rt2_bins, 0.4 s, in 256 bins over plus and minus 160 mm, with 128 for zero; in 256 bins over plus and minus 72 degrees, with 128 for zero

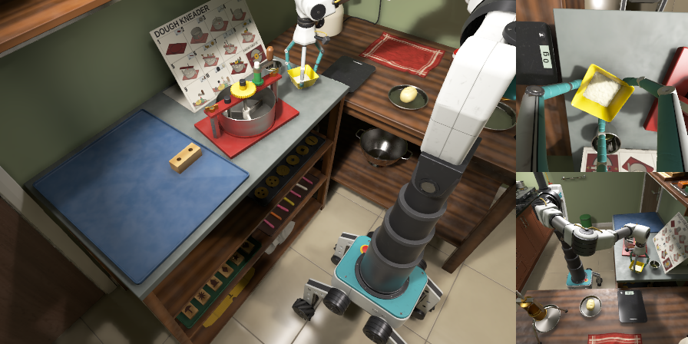R 581 -284 880, 1 1 -100, 48 88 1, 88, tips 0 -47 199, 46 26 200, -45 25 199. Base. Camera -15 664 1677, 42 -47 -78, -78 -63 -5

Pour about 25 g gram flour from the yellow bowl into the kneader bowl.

0 123 131 150 128 128 126 149 128 128 128 128 128 128 128 128 128 128 128 128
